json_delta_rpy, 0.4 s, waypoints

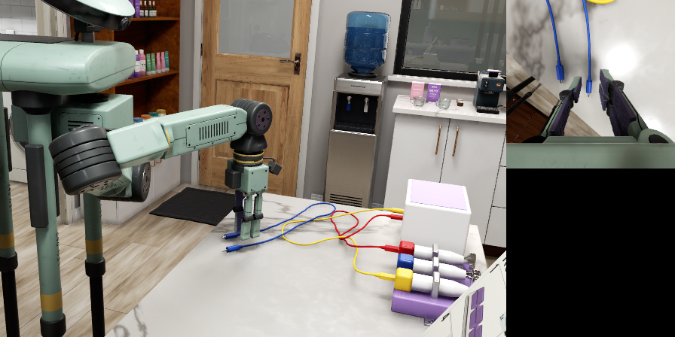R 514 -75 913, 0 0 -100, 62 -78 0, 30. Base. Camera 563 -1157 1375, -3 96 -29, 100 5 5

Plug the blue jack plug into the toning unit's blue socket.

{"arm": {"position": {"x": -12.1, "y": -5.3, "z": -5.9}, "rotation": {"roll": 0.1, "pitch": 0.1, "yaw": -3.0}}}
